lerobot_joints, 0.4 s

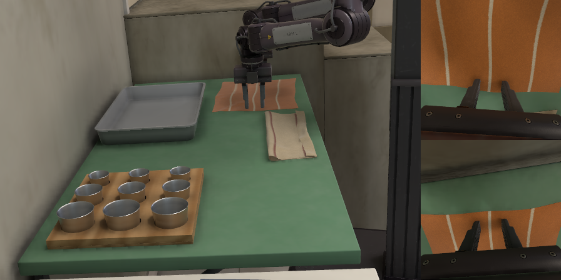R joints -8 -2 0 92 20 -83 59, 399 -237 18, 0 0 -100, -98 -19 0, 37. L joints -8 7 -28 94 -24 -83 -26, 341 59 18, 0 0 -100, -98 -19 0, 37. Torso joints 906. Base. Camera -81 1691 556, 31 -88 -36, -95 -30 -8
{"right_j1.pos": -8.4, "right_j2.pos": -2.4, "right_j3.pos": -0.1, "right_j4.pos": 92.1, "right_j5.pos": 20.0, "right_j6.pos": -83.3, "right_j7.pos": 58.7, "right_grip.pos": 34, "left_j1.pos": -7.7, "left_j2.pos": 7.3, "left_j3.pos": -28.4, "left_j4.pos": 93.8, "left_j5.pos": -23.8, "left_j6.pos": -82.9, "left_j7.pos": -26.3, "left_grip.pos": 34, "t1.pos": 905.9, "forward.pos": 0.0, "left.pos": 0.0, "turn_left.pos": 0.0}

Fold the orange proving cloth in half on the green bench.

{"right_j1.pos": -8.3, "right_j2.pos": -2.6, "right_j3.pos": 0.0, "right_j4.pos": 91.7, "right_j5.pos": 19.9, "right_j6.pos": -82.8, "right_j7.pos": 58.6, "right_grip.pos": 34, "left_j1.pos": -7.6, "left_j2.pos": 7.4, "left_j3.pos": -28.6, "left_j4.pos": 93.4, "left_j5.pos": -23.7, "left_j6.pos": -82.4, "left_j7.pos": -26.3, "left_grip.pos": 34, "t1.pos": 905.9, "forward.pos": -0.1, "left.pos": 0.1, "turn_left.pos": 0.0}
